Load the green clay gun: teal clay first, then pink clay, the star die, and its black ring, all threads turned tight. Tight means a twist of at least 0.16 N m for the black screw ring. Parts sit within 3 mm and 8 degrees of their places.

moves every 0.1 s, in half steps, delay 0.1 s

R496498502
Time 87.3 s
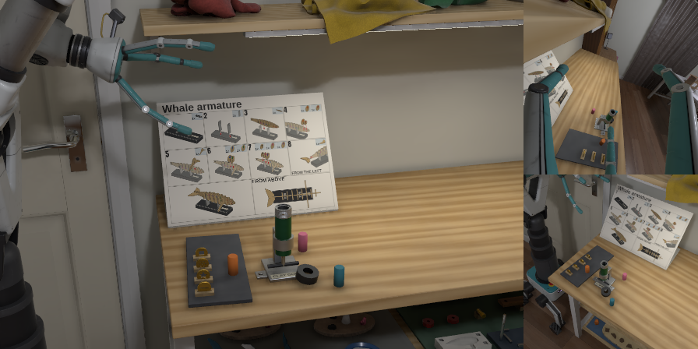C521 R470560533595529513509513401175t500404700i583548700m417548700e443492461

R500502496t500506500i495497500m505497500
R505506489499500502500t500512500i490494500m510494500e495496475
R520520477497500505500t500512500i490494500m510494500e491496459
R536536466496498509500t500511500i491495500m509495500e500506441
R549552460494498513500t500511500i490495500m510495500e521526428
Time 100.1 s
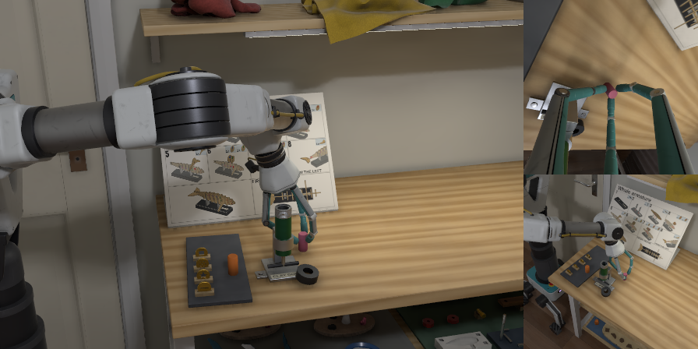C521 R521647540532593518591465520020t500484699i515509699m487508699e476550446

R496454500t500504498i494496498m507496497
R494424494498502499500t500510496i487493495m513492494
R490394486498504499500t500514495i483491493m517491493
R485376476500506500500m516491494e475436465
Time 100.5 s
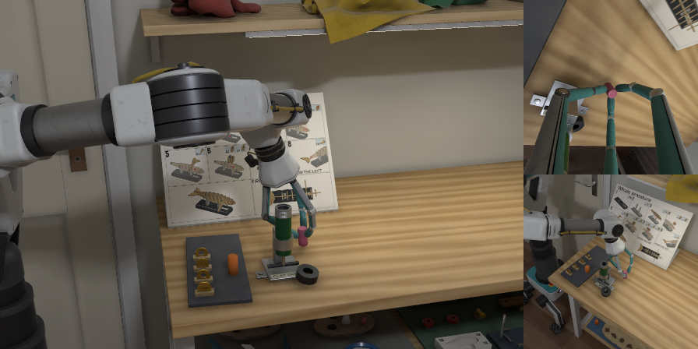C521 R521642540532593518591465520017t500486698i515508699m489507699e475548445

R480368465500506500500t500512496e470434454
R476366456500506500500i484491494
R470370443500506500500
R464380434500506500500
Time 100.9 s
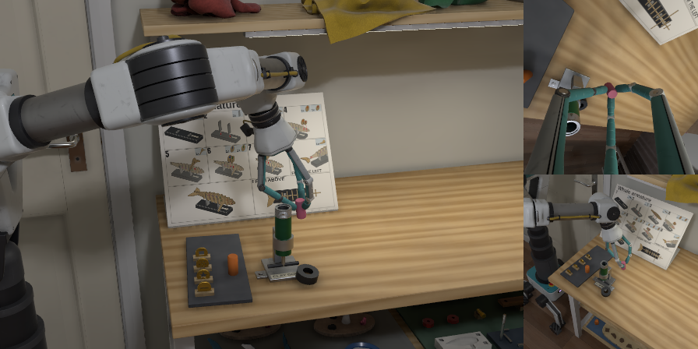C521 R520626536532593517592465518015t500487698i514508698m489507699e471538439

R458402421500506500500
R455430411
R461468425499504502500
R471496446499504502500
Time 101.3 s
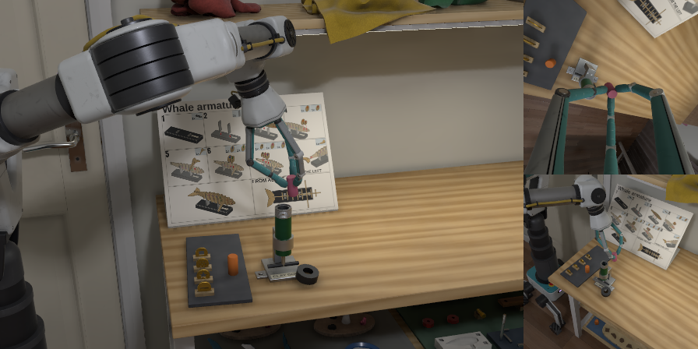C521 R515608525533593517592464515015t500487698i514508698m489507699e464531427

R482510472
hold
hold
hold
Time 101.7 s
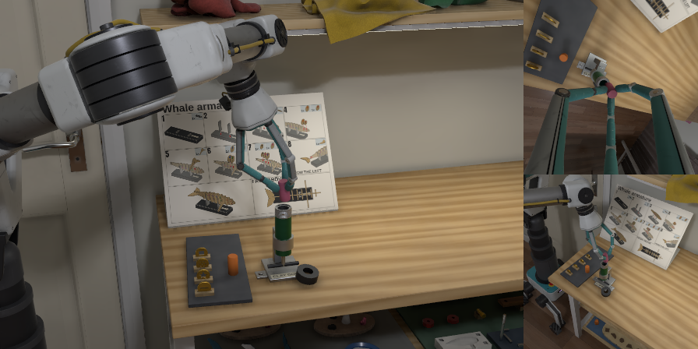C521 R510607516533593516593465513015t500487698i514508698m489507699e461532420

hold
R499500502494500506500
R502502501491500511500e509496520
R503506502489500514500
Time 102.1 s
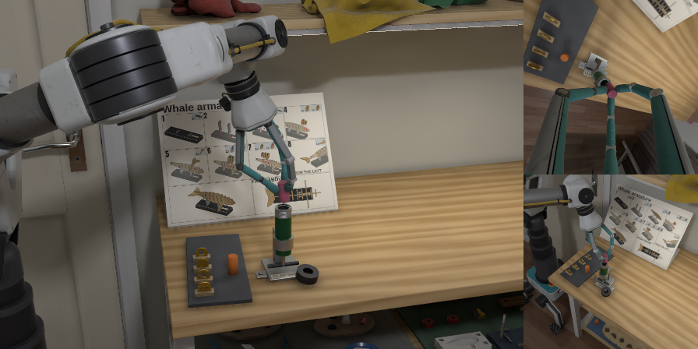C521 R510607516533593515593465513015t500487698i514508698m489507699e461532421

R502508504489500514500
R501514503492500512500
R499520502
R497526501
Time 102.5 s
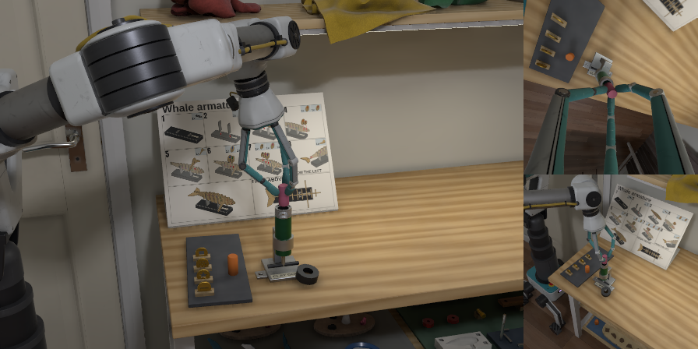C521 R510609516525596510595473515015t500487698i514508698m489507699e464531425

R497528501
R496526502
R498522503
R498514503
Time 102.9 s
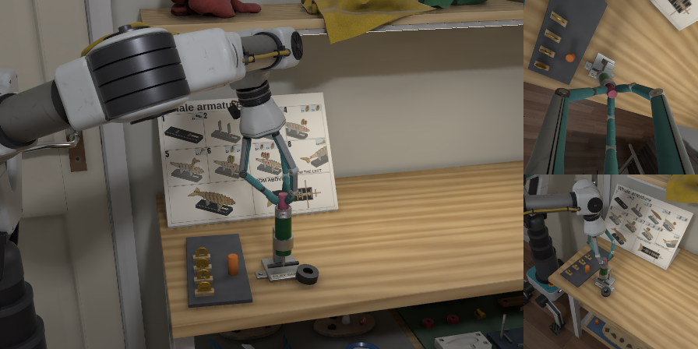C521 R510614516524597509596475515015t500487698i514508698m489507699e465533426

hold
Rt500511497i483492494m516491493
hold
hold
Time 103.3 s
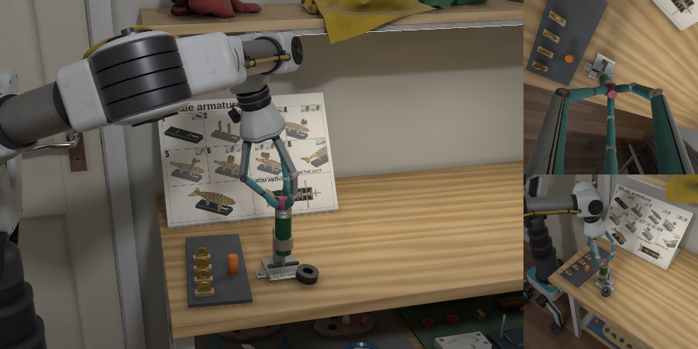C521 R510616516524597509596475515015t500487698i514508698m489507699e465534426

Rt500505498i492496497m508496497
R497496501t500500499i500499500m501500500
R497494501t500499500i501500500m499500500
R497492501t500498500i501501500m499501500
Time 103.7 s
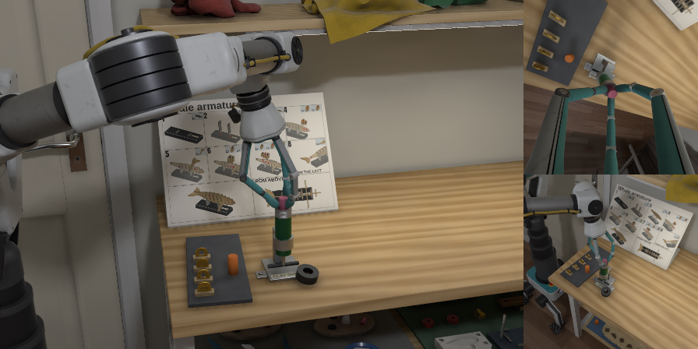C521 R510616516524597509596475515018t500485698i515508699m488508699e465534426

R496488502t500498500i501501500m498501500
R493484500t500498500i502501500m498501500
R474476495497494501500t500497500i503502500m496502500
R450472489493486503500t500496501i502501500m495502500
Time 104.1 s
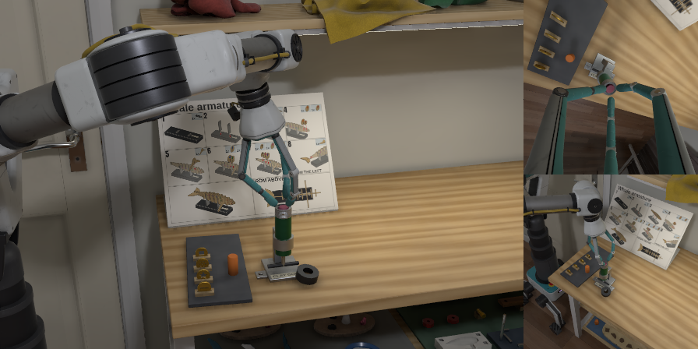C521 R510614516524597509596475515023t500483698i517510699m486509699e465534425

R418488480491476503500t500496501m496502500e480486473
R391512473487470506500
R377540469486466507500i501501500
R374558466486464507500t500499500
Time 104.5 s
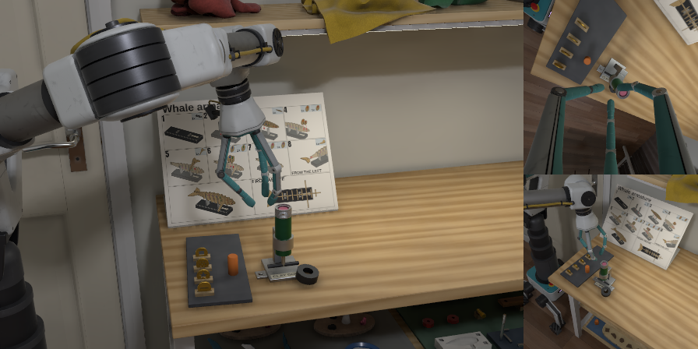C521 R498613513521597507593478527030t500479699i518511699m481511699e462532422

R379572470487462509500e493524470
R385584471486462510500m499500500e501530479
R399596475488462511500e508536488
R419602478488466511500e516544498
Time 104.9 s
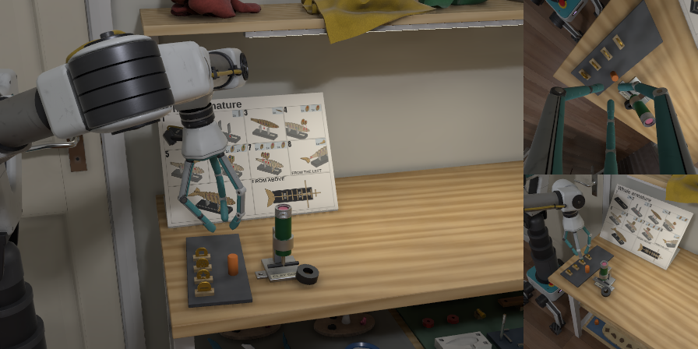C521 R479625507516599504587484547032t500478699i519511699m481511699e461534418

R445590486492472509500e515540503
R467570493494480506500e514532504
R485542497e509526501
R493522500499494502500e503514499
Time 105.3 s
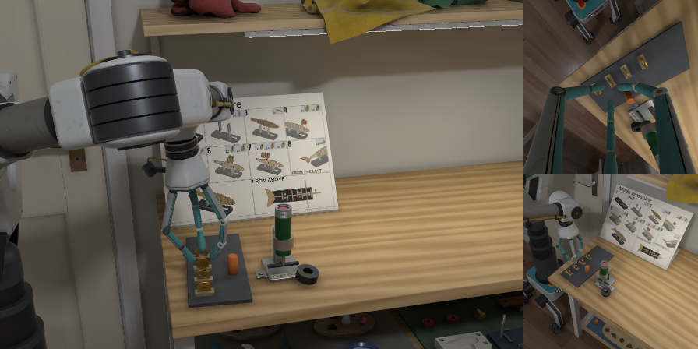C521 R471637505512599502580490559032t500478699i519511699m480511699e464540419

R496506502499496502500e500508496
hold
hold
R497498501
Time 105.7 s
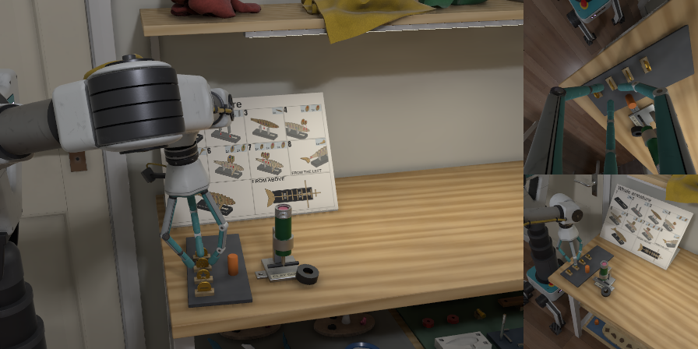C521 R470640505510599501578491562032t500478699i519511699m480511699e464541419

R497500501t500502500i499499500m502499500
R497508501t500504500i497498500m504498500
R499518502t500504500m504498500
R501530503t500504500i497498500m504498500
R501540503t500501500i499500500m501500500
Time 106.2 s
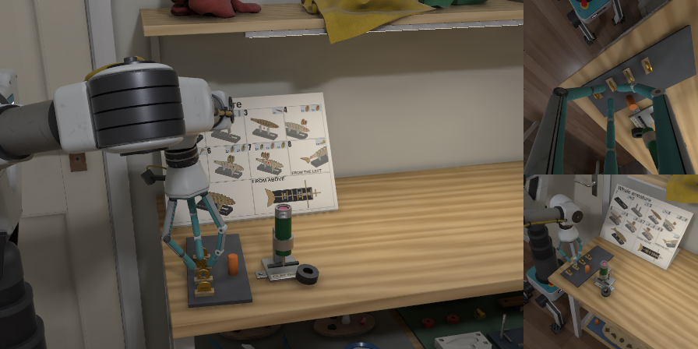C521 R470642505510599501578491562024t500482699i517510699m484509699e465542420

R501540503t500505499i494497499m506496498
R501534503t500501500i499500500m501500500
R501522503t500502500i498499500m502499500
Rt500498501i501500501m498502501
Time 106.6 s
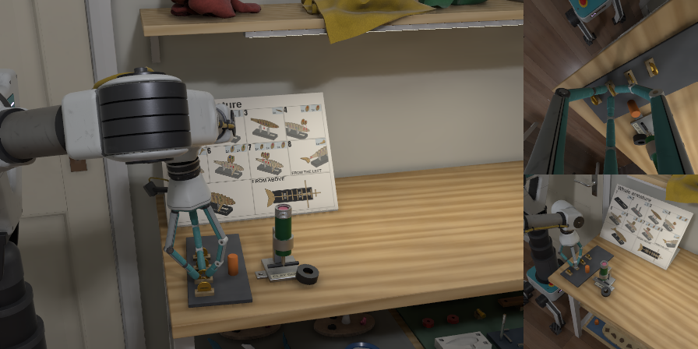C521 R471647505510599501578491562016t500486699i513508698m488507698e466545421

Rm498501501
hold
R497498501
hold
Rt500503500i498499500m503498500
Rt500505500i496498500m505497500
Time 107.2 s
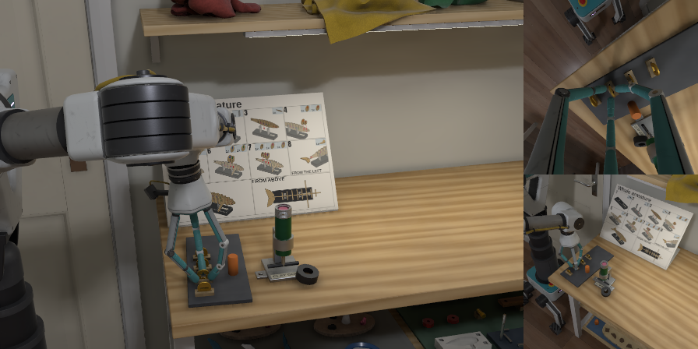C521 R471649505510599501578491562020t500484700i514508699m486508700e467546421

Rt500505500i496498500
Rt500505500i496498500m505497500
Rt500505500i496498500m505497500
Rt500505500i496498500m505497500
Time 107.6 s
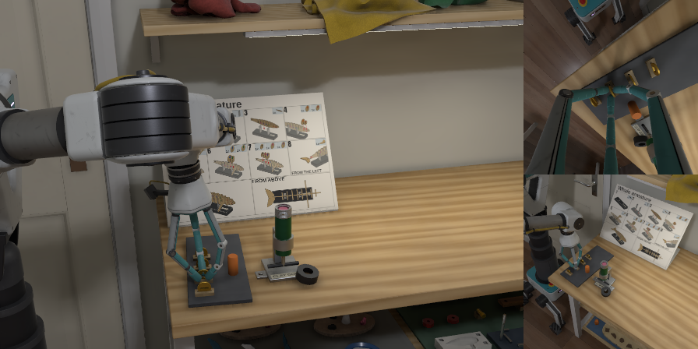C521 R471649505510599501578491562008t500490700i510506699m491505700e467546421

Rt500505500i496497500m505497500
Rt500502499i498498499m503498499
Rt500505497i493496496m508496496
Rt500507497i491495496m510495495
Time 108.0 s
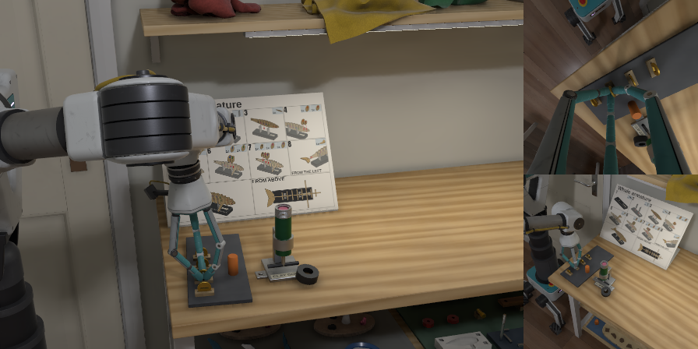C521 R471649505510599501578491562001t500494700i507504700m495503701e467546421

Ri491495496m510495495
R498492503t500507498
R498482503
R500458514503500502500
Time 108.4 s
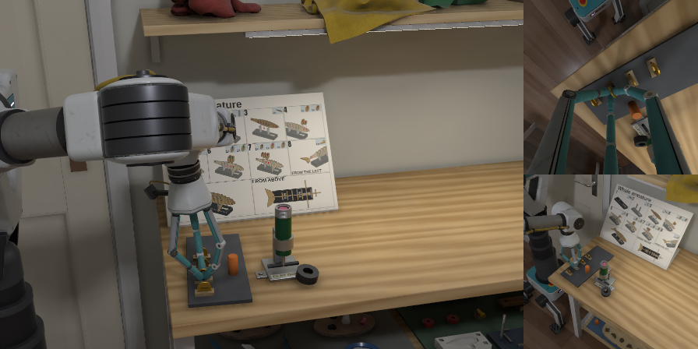C521 R471649505510599501578491562000t500495699i505504699m496503699e466546421

R503434528507500504500
R514424559510500507500m509494496e499472516
R526428588512500508500e513480542
R544446612512500508500e527490565
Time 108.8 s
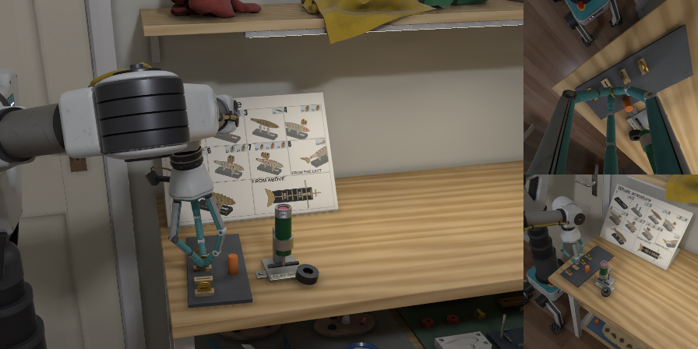C521 R472641508509600504579491561000t500495699i505504699m496503699e466543421

R558466623515500507500e533510574
R575486620515500507500e535524575
R587504613516498508500e534538569
R599520602516498508500
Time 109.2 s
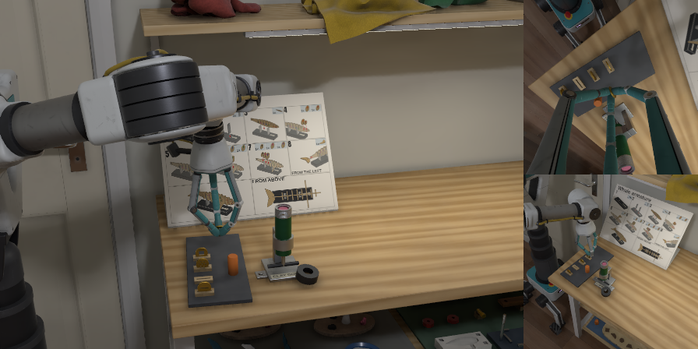C521 R478635523505599509579490561000t500495699i505504699m496503699e470543432

R606538587516498508500t500507497i491494496m510494496
R605556570516500508500t500509497i490493496m511493495
R595570552515500507500t500510496i489493495m512492494
R569570533511500505500i488492495m513492494
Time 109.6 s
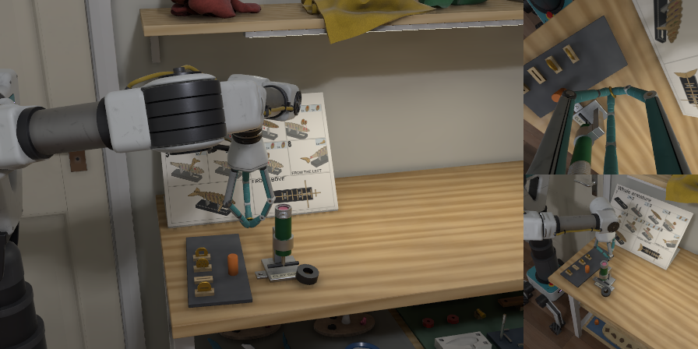C521 R495639541499598518579490561000t500495699i505504699m496503699e475551442

R543562518509500501500
R519546507
R505532503t500506498i492495497m509494497
R499518502
